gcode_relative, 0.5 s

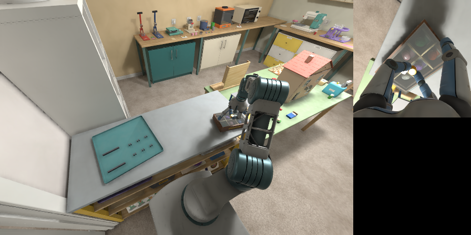R 405 -484 884, 4 -3 -100, 98 -19 4, 16, tips 0 -16 157, 97 0 156, 0 19 157, -98 0 156. Base. Head -25 49. Camera 11 129 1565, 60 -28 -75, -43 -91 0

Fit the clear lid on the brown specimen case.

G91 G1 X3.6 Y-4.3 Z-6.1 A0.0 B1.1 C-0.5 S0.5
